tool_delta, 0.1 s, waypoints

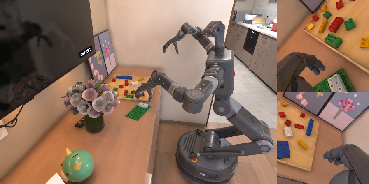R 274 396 1457, 0 100 0, -90 0 43, 96, tips 15 -12 123, 21 106 124, 4 106 125, -13 107 122, -28 104 102. L 37 615 1053, -1 100 -1, 87 0 -50, 73, tips 14 -3 124, 23 -92 126, 6 -91 125, -10 -42 58, -22 -41 52. Base. Camera 692, 0 47 88, 100 0 0

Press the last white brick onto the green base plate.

R500500500500500500500 L477544443500500502505t500504500i501498500m500498500r500502506l500501505 B500500500
